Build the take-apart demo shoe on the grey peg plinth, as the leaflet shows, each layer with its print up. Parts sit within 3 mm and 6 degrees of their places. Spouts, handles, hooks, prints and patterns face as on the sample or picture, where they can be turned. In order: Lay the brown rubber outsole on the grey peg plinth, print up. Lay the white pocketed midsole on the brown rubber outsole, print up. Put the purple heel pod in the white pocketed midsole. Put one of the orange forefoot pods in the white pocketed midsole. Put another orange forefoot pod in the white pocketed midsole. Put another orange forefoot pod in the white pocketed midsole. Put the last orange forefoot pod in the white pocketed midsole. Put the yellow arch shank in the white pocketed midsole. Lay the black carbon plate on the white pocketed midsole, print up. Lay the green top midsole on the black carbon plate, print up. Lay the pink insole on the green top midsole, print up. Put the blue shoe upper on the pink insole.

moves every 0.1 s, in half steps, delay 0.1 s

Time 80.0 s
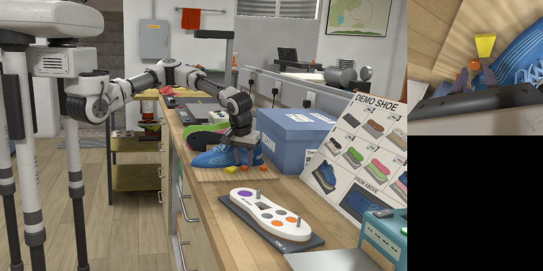C515 R537599535516595526414501551034e466526585

R500510500
hold
hold
R500500500502500500485
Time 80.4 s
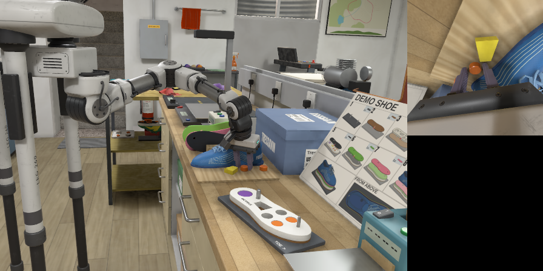C515 R537602534516595526414501551034e467527585

hold
hold
hold
hold
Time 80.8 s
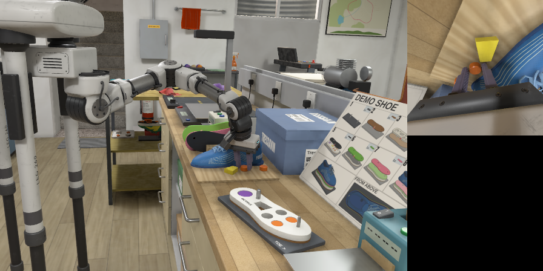C515 R537602534516595527414500551027e467527584

hold
R500500500500500500492
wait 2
R500494498
R501486496
R504480481e509484488
R506476462e519482477
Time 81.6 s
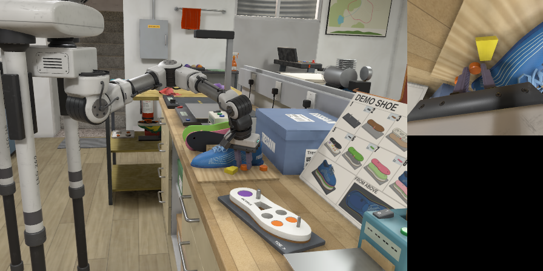C515 R537601534517595527414501551026e467527584

R510474436e535486463
R512476417500502500500e546492450
R515480402e554498440
R516484398498502500500e556500432
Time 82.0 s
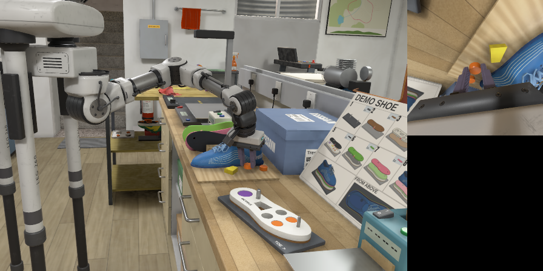C515 R539596522517595527414500551026e474524577

R517486396498502500500e555500426
R517488396500502500500e552500420
R515488394500502500500e549502417
R515486394500502500500e542502416
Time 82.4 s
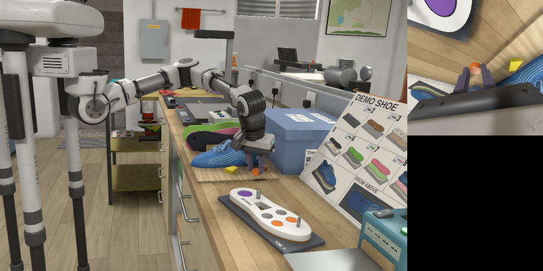C515 R542592500517595527415500552026e485524561

R517486394500504500500e539504411
R517488396e534506408
R517492396e528506407
R517498396498502500500e524510406
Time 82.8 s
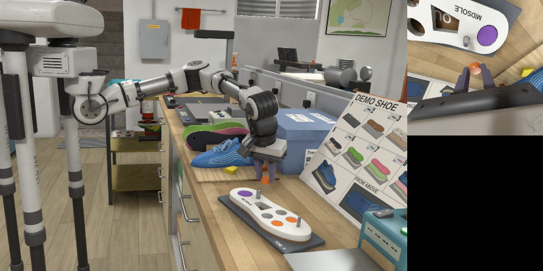C515 R546590477517595527416500554026e494524542

R516506400e520518407
R514516409500502498500e514520411
R512522426500502498500e508520428
R508522447
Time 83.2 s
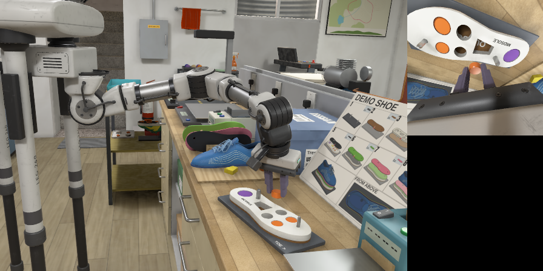C515 R549591456517595526416500555026e498528522

R506518472
R502514489
hold
R500502498
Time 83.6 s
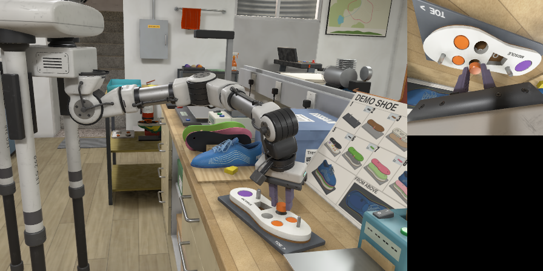C515 R550595448518595526417500555026e499531514

hold
R500500500
hold
hold
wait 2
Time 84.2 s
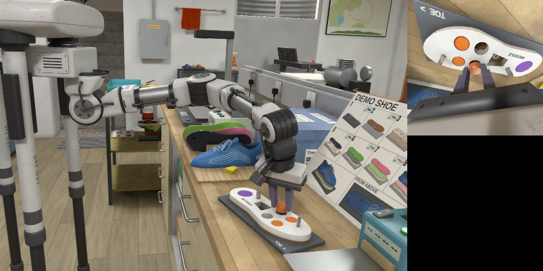C515 R550595448518595526417500555026e499531514

R500502500
R498506502
R498508502
R500508500
R500508500
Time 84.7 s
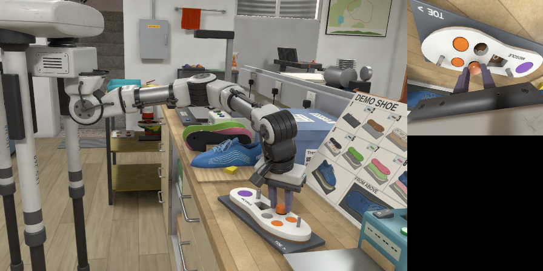C515 R550596448518595526417500555026e499532515

R500508500
R500508500
R500506500
hold
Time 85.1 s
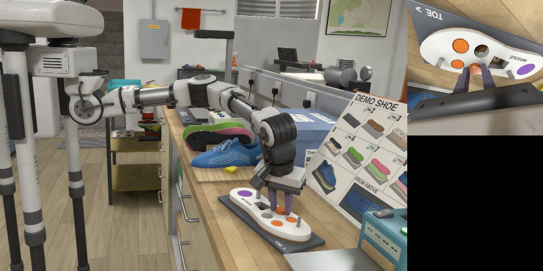C515 R550598448518595526417500555026e499532515

hold
hold
R500500500500500500510
R500500500500500500508
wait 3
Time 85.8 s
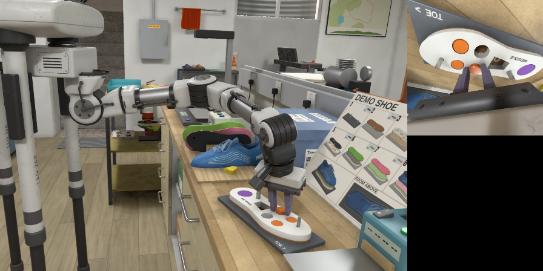C515 R550598448518595526417500555033e499533515

hold
R500496500
R500486500
R500482502500498500500
R500488508498494502500
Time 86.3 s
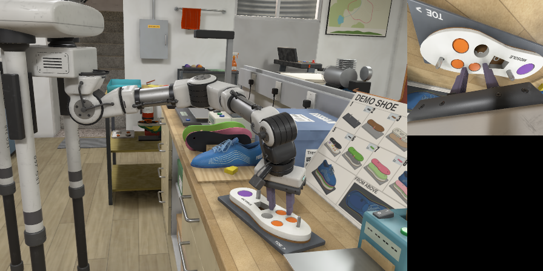C515 R550597448518595526417500555034e499532515

R499492521497486503500
R498492537495474503500e498492529
R499492551493462504500e497492542
R500494564490452502500e498496552
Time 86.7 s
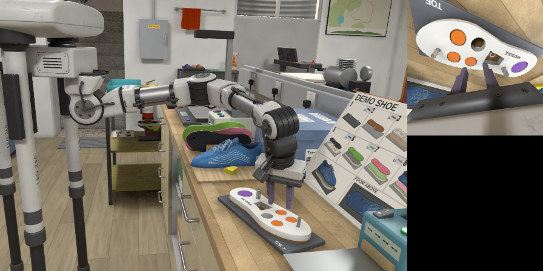C515 R549594453513596525411500546034e499531518

R500496570490446502500e494500563
R499498574488444503500e493504567
R500498572488444503500e489502568
R502498571488444501500e485500569
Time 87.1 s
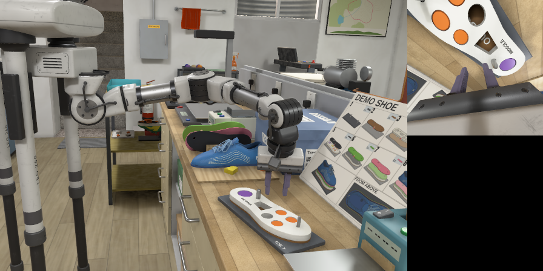C515 R549593467503598521400501510034e498531531

R502498571487444499500
R502496573489444498500
R502496571489444496500
R502498571489444496500e472498568
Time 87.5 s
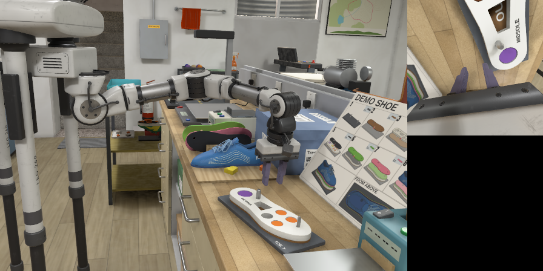C515 R550593482497599512405501468034e494531546

R504498571490444494500
R504496571492446494500
R504496573492446492500
R506498572492444492500e460494560
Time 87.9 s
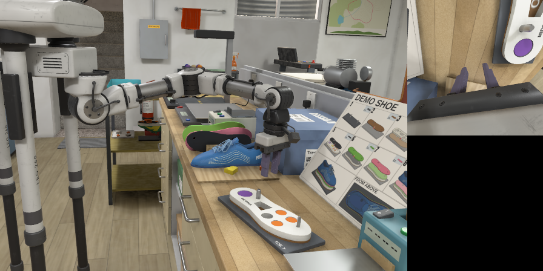C515 R551592497498600503426501433034e488531561

R506498572492444492500e461492554
R507496574494444491500e460492550
R507496574495444489500e458492549
R507496574497444488500e459492544
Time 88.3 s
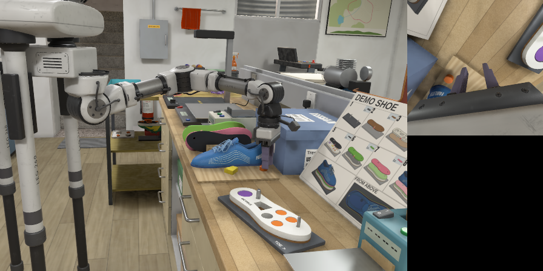C515 R552592513505600498459500409034e479530573

R504498573498446490500e461490538
R506498572500448490500
R506502562500456490500
R502506547500466492500
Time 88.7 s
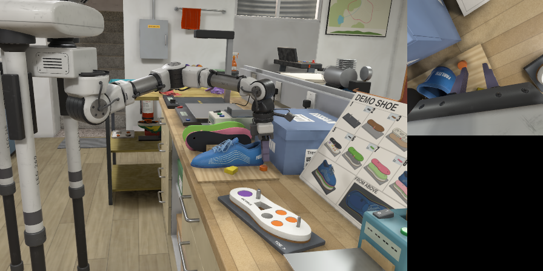C515 R554591529514599500499500400034e471528581

R502512528501478496500
R501512514500490498500
R501508506500496500500
R500504502
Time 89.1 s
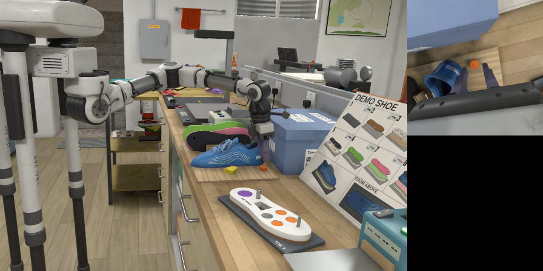C515 R554593536517598503517500401034e468529584

R500502500
hold
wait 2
R500510500
R500522500e498504502
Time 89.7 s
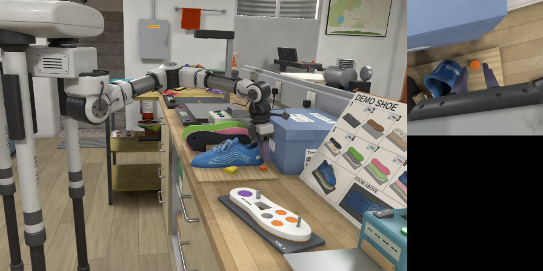C515 R554593536517598503517500401034e468529584

R500534502
R500536502
R500530500
R500518500
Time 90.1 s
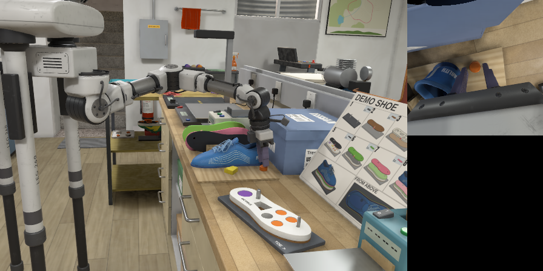C515 R554600537517598503517500401034e468531584

R500508500
hold
hold
R500498500500500500485
hold
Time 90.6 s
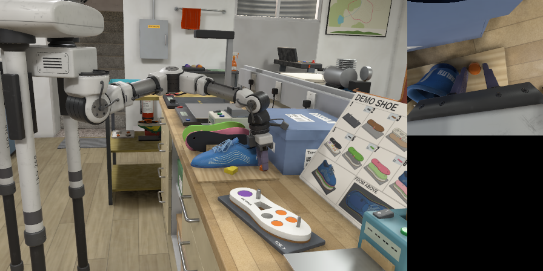C515 R554602536517598503517500401034e469533585

hold
hold
hold
hold
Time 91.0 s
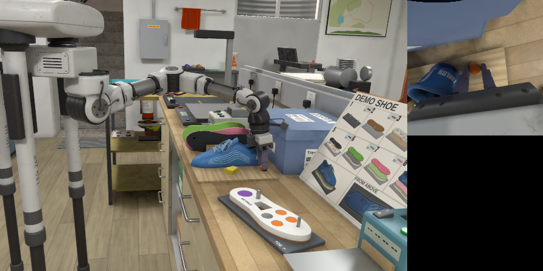C515 R554602536517598503517500401026e469533585

hold
R500500500500500500492
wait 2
R500496500
R501488496
R498480482
R494476464e508480488
R491474441500502500500e516478480
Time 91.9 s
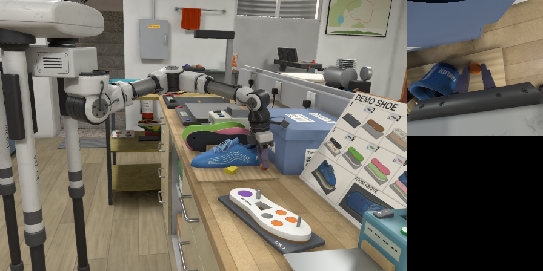C515 R554600535517598503517500401026e469532584

R488474421e524480472
R485478407500502500500e531484464
R485482401500502500500e534486459
R485484397e538488452
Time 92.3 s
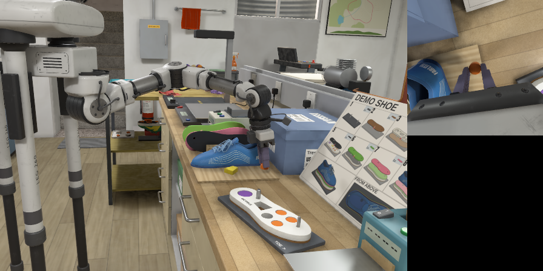C515 R552594519517598503516500401026e474527578

R485484397500502500500e538488450
R485484397498504500500e537488446
R485484397e536488442
R485484397e537490436
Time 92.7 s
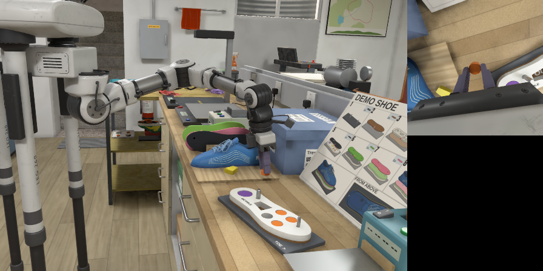C515 R548591497517598503514500401026e482525568

R485484399500502500500e536492432
R485486399e535494428
R485492397500502500500e532498427
R485502397e532504423
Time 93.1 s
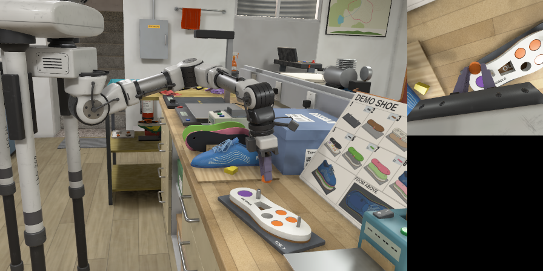C515 R545588476517598502513500401026e489523553

R485510399500502500500e527506422
R486518405e524512425
R487524415498502500500e519514432
R491526434e515516447
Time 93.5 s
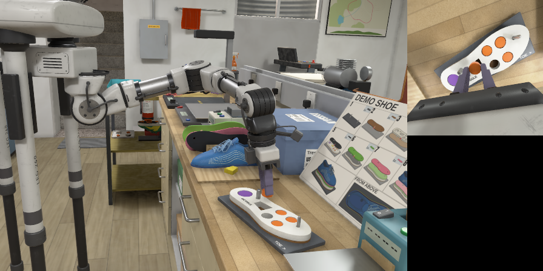C515 R541589454517598503512500401026e495524536

R494524454500502498500
R497518476
R498512490
R502506498
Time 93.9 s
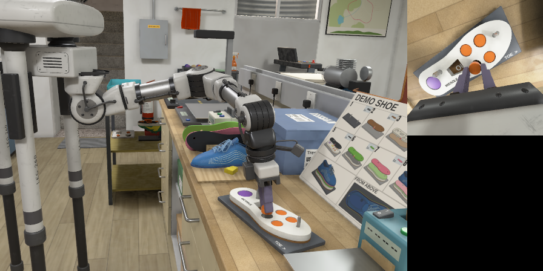C515 R540594444518598502511500401026e498527528

hold
hold
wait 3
R500500502
R500502502
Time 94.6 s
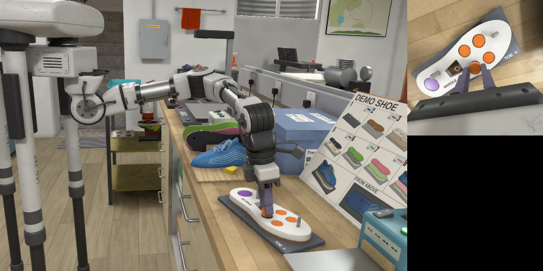C515 R540595443518598502511500401026e498528527

R500506500
R500510500
R500512500
R500510500
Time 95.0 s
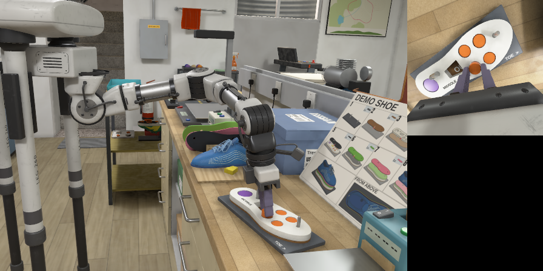C515 R540597443518598502511500401026e498528527

R500510500
hold
hold
R500500500
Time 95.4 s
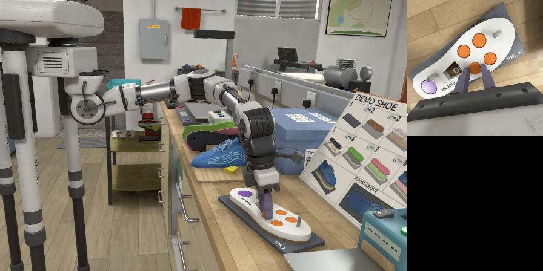C515 R540598443518598502511500401026e498529527

hold
hold
R500500500500500500510
R500500500500500500508
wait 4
R500496500
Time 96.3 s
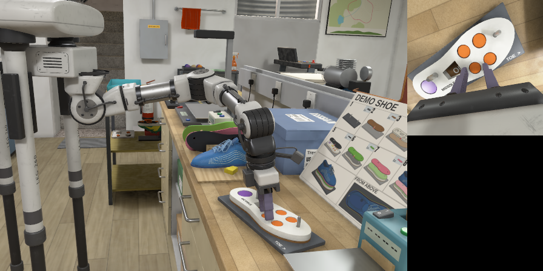C515 R540598443518598502511500401034e498529527

R500488500
R499482504
R498482511500502502500
R495482524501508504500
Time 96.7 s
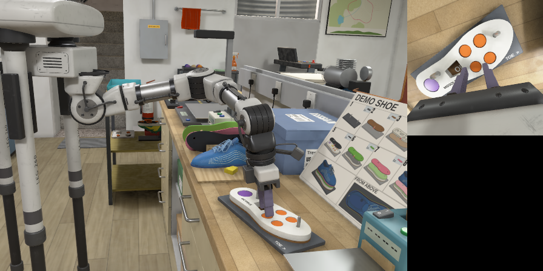C515 R540596444518598502511500401034e498528528

R491478543499512506500e489486543
R488474564499518506500e484484563
R484476582500522508500e479488577
R482484592501526512515e474496584
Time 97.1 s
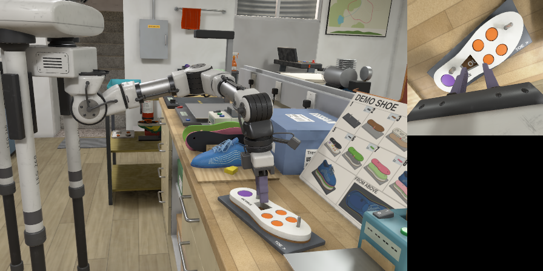C515 R538591454514599500500500400034e496526537

R482492599501528512500e470502585
R482498599503528512500e467506581
R480502601503528512500e466510575
R480502601503528514500e463510572
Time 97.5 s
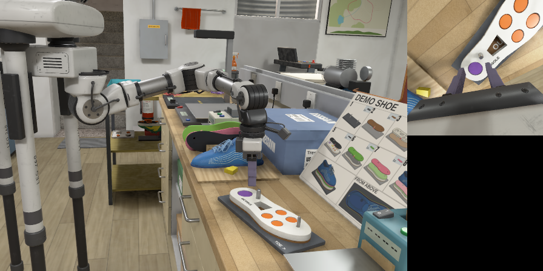C515 R534589475505600499480500402049e489526555

R480504603505526513500e460504567
R482504603507526511500e460506560
R482504603507528511500e458502557
R482504603505528511500e457502553
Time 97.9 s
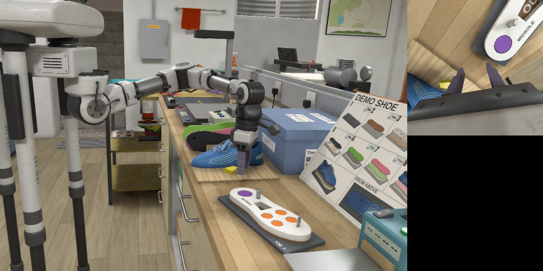C515 R530590497497600502460500408049e481528570

R480502603507528511500e454502551
R482504599507526511500e457500545
R484506592506526509500
R487508579506522507500
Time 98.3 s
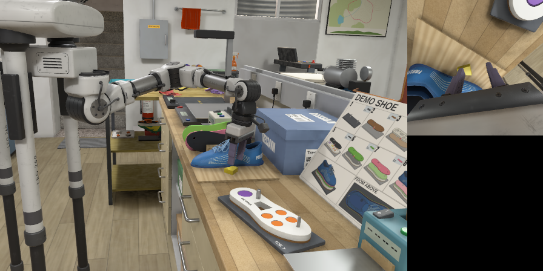C515 R526591519490599507443500418049e472528581

R491512558505516505500
R493512534505508505500
R498512517
hold
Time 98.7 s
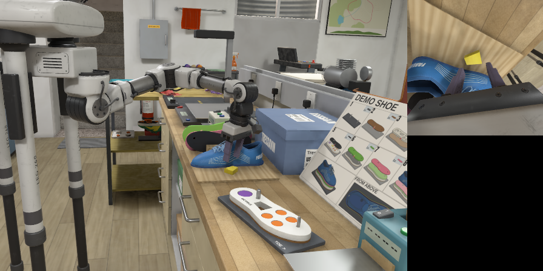C515 R524593530487598511435500424049e466529586

R500504500500500500500
hold
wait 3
R502510500
R504522499
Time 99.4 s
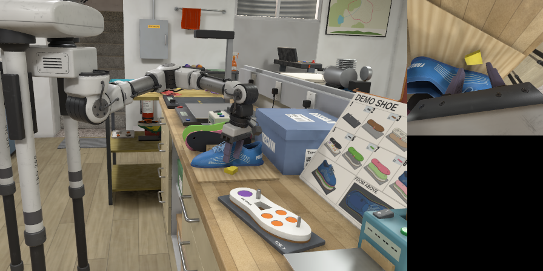C515 R524594530487598512435500424049e466530586

R503534497500500498500e504510499
R503538497
R502530500
R500518500
